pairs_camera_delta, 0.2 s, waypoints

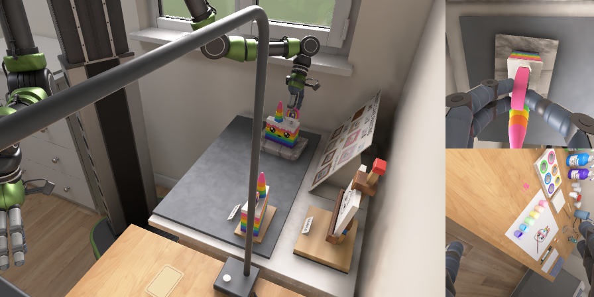R -401 204 634, 20 98 -5, 42 -13 -90, 126, tips 0 -75 146, 12 74 147, -12 74 147. L 280 -156 1283, 3 78 63, -50 56 -66, 7, tips 0 12 143, 12 -13 145, -12 -13 145. Base. Camera 835, 0 -81 -59

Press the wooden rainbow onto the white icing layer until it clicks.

R: position x=-1 y=+1 z=+0 rotation rx=+0.2 ry=-0.1 rz=+0.3 index index_x=+0 index_y=+0 index_z=+0 middle middle_x=+0 middle_y=+0 middle_z=+0 | L: position x=+0 y=+3 z=+0 rotation rx=+1.7 ry=+0.2 rz=-0.3 grip=-7 thumb thumb_x=+0 thumb_y=-27 thumb_z=-16 index index_x=+0 index_y=+24 index_z=-12 middle middle_x=+0 middle_y=+24 middle_z=-11 | base forward=+0 left=+0 turn_left=+0.0
